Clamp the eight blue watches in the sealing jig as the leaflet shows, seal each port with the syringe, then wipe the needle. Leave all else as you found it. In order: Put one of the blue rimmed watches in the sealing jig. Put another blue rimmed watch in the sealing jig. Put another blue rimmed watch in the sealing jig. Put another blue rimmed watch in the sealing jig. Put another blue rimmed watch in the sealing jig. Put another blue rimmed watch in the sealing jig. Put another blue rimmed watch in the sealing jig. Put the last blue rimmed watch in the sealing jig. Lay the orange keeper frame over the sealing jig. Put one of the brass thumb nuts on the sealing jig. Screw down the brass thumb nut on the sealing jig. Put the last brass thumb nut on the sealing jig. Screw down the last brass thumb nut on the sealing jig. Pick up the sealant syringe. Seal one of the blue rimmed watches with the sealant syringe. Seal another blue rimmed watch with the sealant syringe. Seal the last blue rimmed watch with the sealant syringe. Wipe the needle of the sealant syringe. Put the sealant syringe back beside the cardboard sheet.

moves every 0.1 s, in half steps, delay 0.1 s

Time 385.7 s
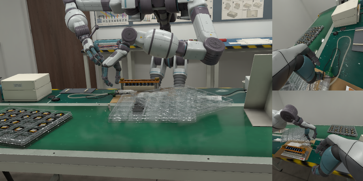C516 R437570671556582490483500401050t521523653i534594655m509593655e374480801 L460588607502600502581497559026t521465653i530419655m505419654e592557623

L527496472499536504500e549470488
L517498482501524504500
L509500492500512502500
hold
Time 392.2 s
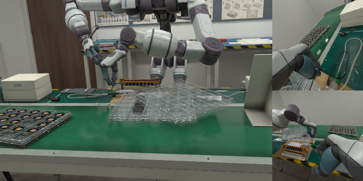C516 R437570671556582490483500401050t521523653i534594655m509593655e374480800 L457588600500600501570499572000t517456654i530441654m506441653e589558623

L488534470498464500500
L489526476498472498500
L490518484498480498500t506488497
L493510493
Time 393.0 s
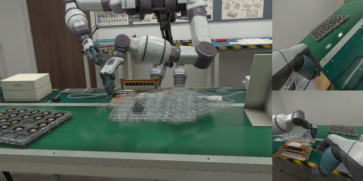C516 R437570671556582490483500401050t521523653i534594655m509593655e374480801 L456596593500600500546500589000t515455654i530442653m506441653e582563627

L496510501500496500500t508475491i499511495m501506497
L500518500500492500500t508472490i499512494
L502522500500490500500e499508506
L502518500500492500500t508481494i498505498m500502499e501504504
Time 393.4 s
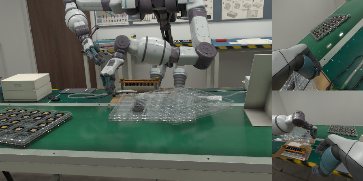C516 R437570671556582490483500401050t521523653i534594655m509593655e374480801 L456598593500600500543500590000t515453653i531444653m506441653e582564628

L500510498500496500500t506490498i497497501m500498500
L498506498500498500500t506501500i498489502m500491501
L498506498500498500500t506497500i499491501m500495500
L497504496500498500500t508501500i499486501m500493500
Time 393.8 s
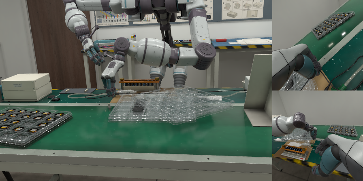C516 R437570671556582490483500401050t521523653i534594655m509593655e374480801 L457600593500600500539500592000t515452653i530442654m506436654e582564628

L497502496500498500500t507499500i500493500m500498500
L495502497500498500500t508502500i500494501m500496501
L495502497t508500499i500499500m500498500
L495502497t507502499i500496500m500495500
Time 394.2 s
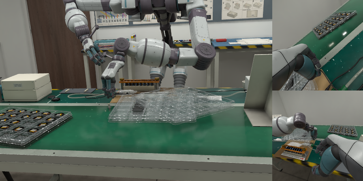C516 R437570671556582490483500401050t521523653i534594655m509593655e374480800 L457600592500600500537500593006t519456654i530430654m506431654e581565628

L496502499500500500500t507504499i500494500m500493500
Lt507508499i500490500m500490500
Lt506509499i500491500m500491500
hold
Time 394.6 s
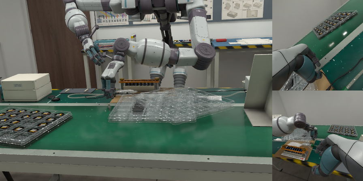C516 R437570671556582490483500401050t521523653i534594655m509593655e374480800 L457601591500600500537500593022t522465653i530423654m506423654e581565628

hold
hold
L500500502500498500500t503498500i500499500m500499500
L503500505500496500500t502499500i500497500m500497500
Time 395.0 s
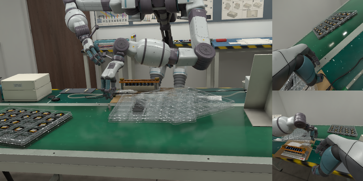C516 R437570671556582490483500401050t521523653i534594655m509593655e374480801 L457600591500600500537500593035t523472652i530417654m506417654e581565628

L508500511500494500500t502498500
L513498512500492500500t500500501i500497500m500497500
L515494511500492500500m500498500
L512488510500492500500t499502500i500497500m500497500
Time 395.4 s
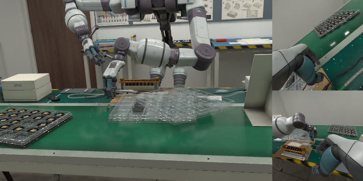C516 R437570671556582490483500401050t521523653i534594655m509593655e374480801 L458600593499600500532500595037t524472653i530414654m506414654e581566629

L510480510500492498500t498502500i500497500m500497500
L508472509500492498500t497501500i500498500m500498500
L506472507500492500500t498502500i500498500m500498500
L503480504502494500500
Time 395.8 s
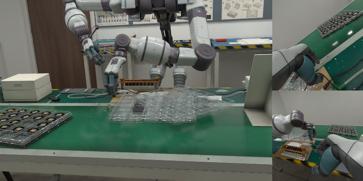C516 R437570671556582490483500401050t521523653i534594655m509593655e374480800 L461595595500600499527501596042t522473653i530411654m506411655e581566630

L501488504
hold
L500500500
hold
L500500502i500499500m500499500e501494496
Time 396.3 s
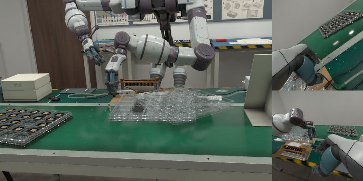C516 R437570671556582490483500401050t521523653i534594655m509593655e374480800 L461593596500600500525500597045t521475653i530410654m506410655e581566629

L502500510498498500500
L506500517496496499500t500501500i500498500m500498500
L509504533494494499500t500502500
L510502541489492498500
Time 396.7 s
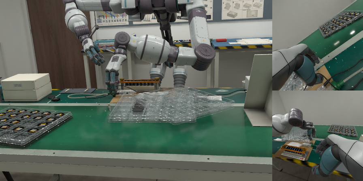C516 R437570671556582490483500401050t521523653i534594655m509593655e374480800 L462593598500600498523502597047t521475653i530408654m506408655e581566629

L512504547489492498500t500502500i500498500m500498500
L514504548489492498500t500502500e500514510
L514506548489492498500t500503500i500498500m500498500e500512510
L511504545491492498500t500502500e496512511
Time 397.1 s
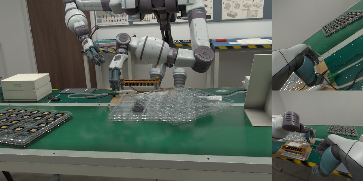C516 R437570671556582490483500401050t521523653i534594655m509593655e374480800 L465594608501600490518509598051t521477653i530406654m506406655e581569632

L508502537493494497500t500502500i500499500m500499500
L508504527495496497500i500499500m500499500
L505502513498498498500
hold
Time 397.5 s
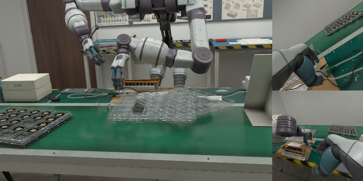C516 R437570671556582490483500401050t521523653i534594655m509593655e374480800 L467594614502599485514514598054t521479653i530405654m506405655e581572635

hold
hold
L500490500
L500478500
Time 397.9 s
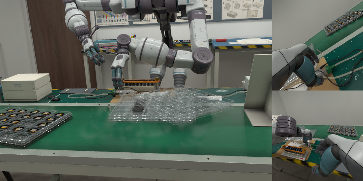C516 R437570671556582490483500401050t521523653i534594655m509593655e374480800 L467594614502599486514514598055t521480653i530405654m506405655e581572635

L501466496
L503464485
L505472464e504480481
L506486448e510478480
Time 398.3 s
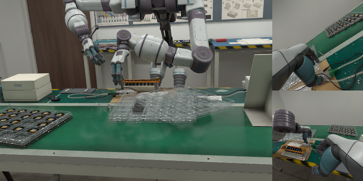C516 R437570671556582490483500401050t521523653i534594655m509593655e374480801 L467588612502599486514514598055t521480653i530405654m506405655e580570633

L504498442e513482483
L503504446e512488489
L502506459e509492494
L503506473e507496496
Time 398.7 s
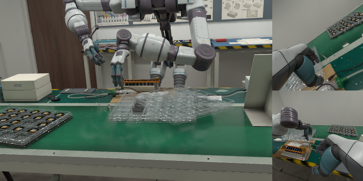C516 R437570671556582490483500401050t521523653i534594655m509593655e374480801 L468587601503599486514513598055t521480653i530405654m506405655e582566630

L502506489e506500499
hold
L500500500
hold
L500502500
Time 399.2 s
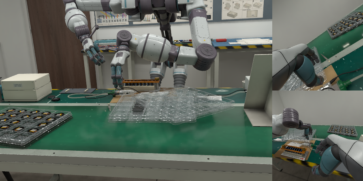C516 R437570671556582490483500401050t521523653i534594655m509593655e374480801 L468588599502599486514514598055t521480653i530405654m506405655e583566629

L504510497
L507522496
L510530498
L511530504
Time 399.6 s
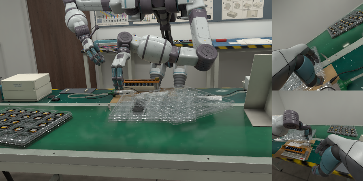C516 R437570671556582490483500401050t521523653i534594655m509593655e374480801 L469591598502599486514514598055t521480653i530405654m506405655e584567630

L511522516
L508514527e510508508
L505506532e503506505
L503502534e499506506
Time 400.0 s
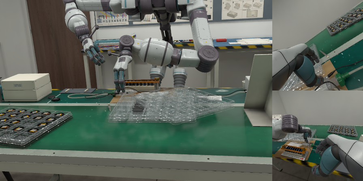C516 R437570671556582490483500401050t521523653i534594655m509593655e374480801 L471595602502599486514514598055t521480653i530405654m506405655e587569632

L501504535
L498508531
L495514527
L492516522
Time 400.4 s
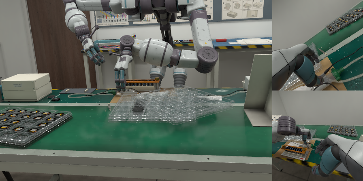C516 R437570671556582490483500401050t521523653i534594655m509593655e374480800 L471596609502599486514514598055t520480653i530405654m506405655e587571634

L490518519t502500500
L489520515t503500501
L488516511
L491516508t505500501
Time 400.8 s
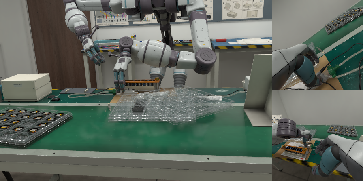C516 R437570671556582490483500401050t521523653i534594655m509593655e374480800 L469598612502599486514513598054t518479653i530405654m506405655e585573636

L495516503
Lt507502501
Lt508502501
Lt509502501
L498512498t510503501
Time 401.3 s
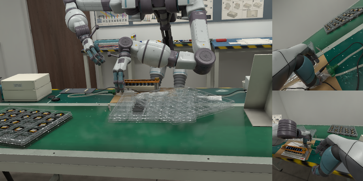C516 R437570671556582490483500401050t521523653i534594655m509593655e374480800 L469599613502599487514513598053t517478653i530405654m506405655e584573636

L498508500t511503501
L500504500t511503501
L500500502t510503501
L503498505
L502498508t499500500e502498498
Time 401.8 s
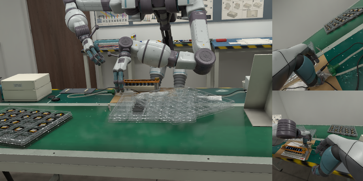C516 R437570671556582490483500401050t521523653i534594655m509593655e374480801 L469599614502599487514513598056t527481654i530405654m506405655e584573636

L502498510t494499500e500496498
Lt493498499e500498498
hold
hold
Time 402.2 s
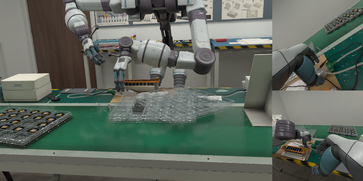C516 R437570671556582490483500401050t521523653i534594655m509593655e374480801 L469598615502599486514514598055t523480654i530405654m506405655e584573636

hold
hold
L500490500
L497482496
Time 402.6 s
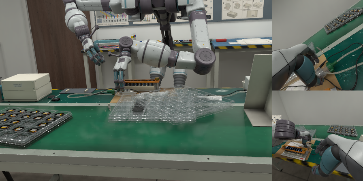C516 R437570671556582490483500401050t521523653i534594655m509593655e374480801 L469598615502599486514514598054t521479653i530405654m506405655e584573636

L493482487
L494488479
L495494475
L497498474
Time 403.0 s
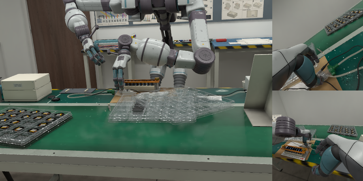C516 R437570671556582490483500401050t521523653i534594655m509593655e374480801 L468595613502599486514514598054t521479653i530405654m506405655e583572635

L497500476
L497502478
L498506482e503492493
L499508484
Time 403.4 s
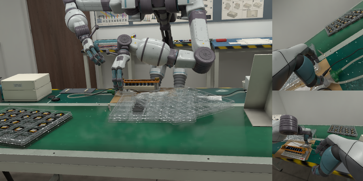C516 R437570671556582490483500401050t521523653i534594655m509593655e374480801 L468595608502599486514514598054t521479653i530405654m506405655e583571634

L499506484
L499508484
L499510486t500501501
L498512488
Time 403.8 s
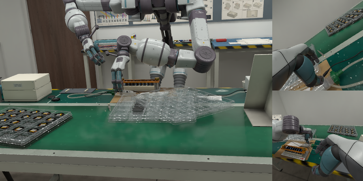C516 R437570671556582490483500401050t521523653i534594655m509593655e374480800 L467596605502599486514514598054t521479653i530405654m506405655e583570633

L498512490
L498512492t499504501
L501510496t499506500
Lt500506500
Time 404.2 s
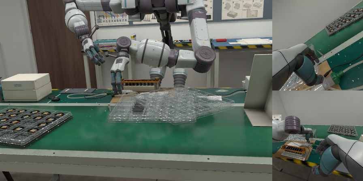C516 R437570671556582490483500401050t521523653i534594655m509593655e374480800 L467597602502599486514513598051t521476653i530405654m506405655e583570633

hold
Lt500507500
hold
Lt500507501
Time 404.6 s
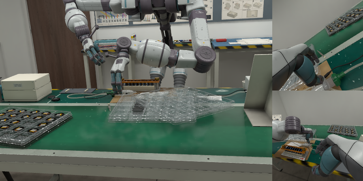C516 R437570671556582490483500401050t521523653i534594655m509593655e374480800 L467598602502599486514513598053t521478653i530405654m506405655e583570633

hold
L500504502
L500498500t500507501
L498492498
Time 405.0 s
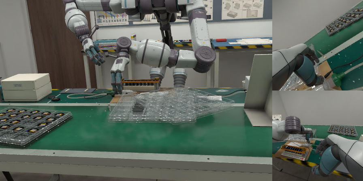C516 R437570671556582490483500401050t521523653i534594655m509593655e374480800 L467597602502599486513513598054t522479653i530405654m506405655e583570633

L496482501t499506500
L494478501t499503500
L496484501t500498499
Lt500495499
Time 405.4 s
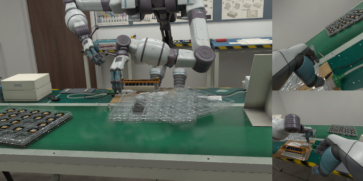C516 R437570671556582490483500401050t521523653i534594655m509593655e374480801 L466594602502599486514514598060t521485654i530405654m506405655e582569632

hold
Lt500497500
L499500504
L497500515498498500500e494500499
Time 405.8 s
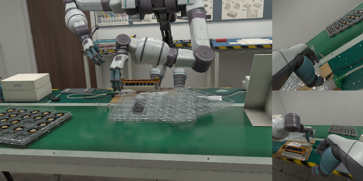C516 R437570671556582490483500401050t521523653i534594655m509593655e374480801 L466594602502599486514514598056t521481653i530405654m506405655e582569632

L495502527498496500500e491504504
L496502542496494501500e484512511
L496506550496492501500e481516516
L497514546496494499500
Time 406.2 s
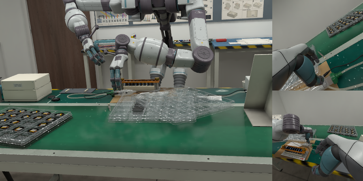C516 R437570671556582490483500401050t521523653i534594655m509593655e374480801 L465594607502599484511515598055t521480653i530405654m506405655e580570633

L499520535498496498500
L502528520
L501530506
L502528498t500499500m500501500
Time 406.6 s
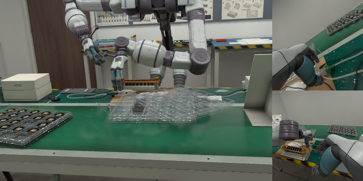C516 R437570671556582490483500401050t521523653i534594655m509593655e374480801 L465597614503598482508517598055t521480653i530405654m506405655e578574637

L502524498
L502518498t500496500i500502500m500502500
L500512498t499500500i500501500m500500499
L500506498t499500500m500500499
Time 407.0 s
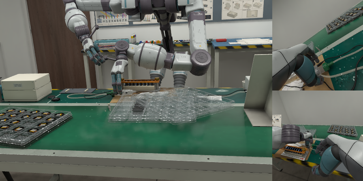C516 R437570671556582490483500401050t521523653i534594655m509593655e374480801 L465602614503598482508517598053t522478653i530405654m506406655e579575638

Lt500501500m500499500
hold
hold
Lt500498500i500502500m500502500
Lt500495500i500505500m500505500
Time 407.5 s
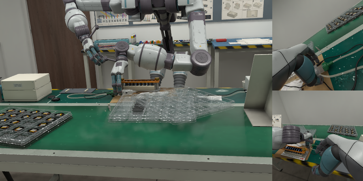C516 R437570671556582490483500401050t521523653i534594655m509593655e374480801 L465603614503598482508517598052t521478653i530406654m506405654e579575638

hold
Lt500495500i500504500m500505500
Lt500496500i500504500m500505500
Lt500501500i500499500m500505500
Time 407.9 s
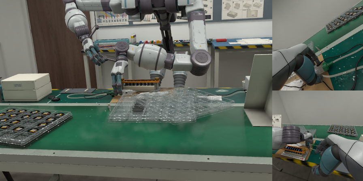C516 R437570671556582490483500401050t521523653i534594655m509593655e374480801 L465603614503598482508517598043t521474653i530410655m506411654e579575638

Li500499500m500505500
Lt500493499i500504500m500501500
Lt501483496i500511498m500503498
Lt502475494i500515497m500505498
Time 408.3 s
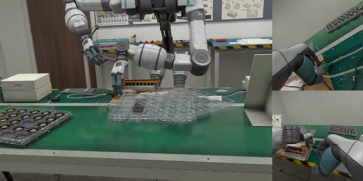C516 R437570671556582490483500401050t521523653i534594655m509593655e374480801 L465603614503598482508517598041t521473653i530411655m506413655e579575638

Lt502476494i499515496m500507497
Li499516496m501508497
hold
Lm500508498
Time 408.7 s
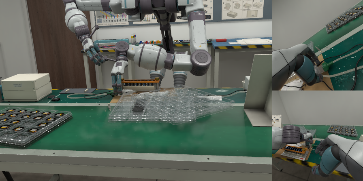C516 R437570671556582490483500401050t521523653i534594655m509593655e374480801 L465603614503598482508517598038t521471653i529412654m506414654e579575638

Lt502476494
Rt501499500i500501500
Rt500494502i498507502m499493496
Rt500482502i495519502m498477481
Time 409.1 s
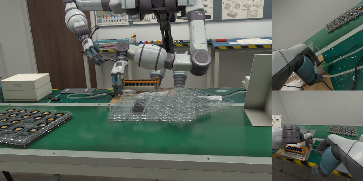C516 R437570671556582490483500401050t521523653i534594655m509593654e374480801 L465603614503598482508517598038t521471653i529412654m505414654e579575638

Rt500473501i491527500m498465459
Rt501472498i493523498m500470452
Rt501480497i493517496m501485464
Ri496508497m501497484
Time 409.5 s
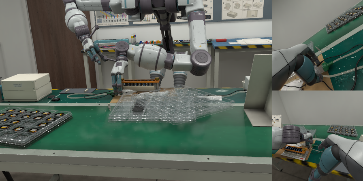C516 R437570671556582490483500401076t522492654i525624655m508555607e374480801 L465603614503598482508517598038t521471653i529412654m505414654e579575638

Rt500496499m501499493
Rm500500494
Rt500501500i500501499m500500495 L500498500
L500494500
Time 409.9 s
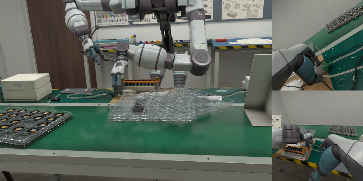C516 R437570671556582490483500401084t522486652i522627654m508554594e374480801 L465603614503598482508517598038t521471653i529412654m505414654e579575638

Rt500502500i500499500 L500486500e498492492
Rt499503501i499500500 L500470500501500504500e502490489
Rt499504501i499501500 L502452502502500510500e508490490
Rt499504501i499501500 L505436505504502520500e523496495
